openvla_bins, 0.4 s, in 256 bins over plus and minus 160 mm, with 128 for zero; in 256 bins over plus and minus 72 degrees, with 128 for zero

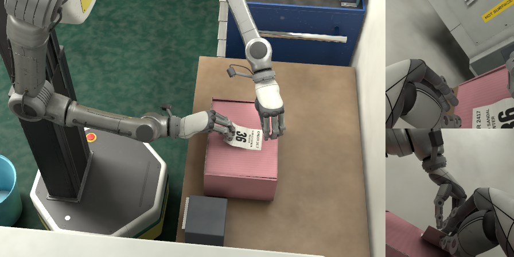R 107 7 1714, 82 35 45, 56 -41 -72, 0, tips 18 45 134, 25 57 135, 7 58 135, -11 53 130. L 215 11 1684, 9 82 57, -23 -54 81, 14, tips 16 -35 135, 25 -65 136, 6 -66 135, -11 -66 131. Base. Camera 2315, 0 -59 -81

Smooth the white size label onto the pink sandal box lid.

128 128 128 128 128 128 1 128 127 128 128 128 128 128 128 128 128 128 128 123 136 136 128 128 128 35 128 128 128 128 128 128 128 128 128 128 128 128 128 128 128
